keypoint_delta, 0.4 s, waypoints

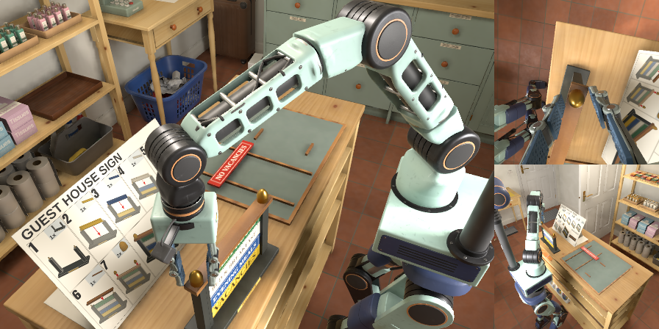R -101 644 431, 0 100 -1, -100 0 1, 44. Base. Camera 860, -1 66 75, 100 1 0

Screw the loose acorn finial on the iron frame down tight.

R500486500505499500495499500 B500500500
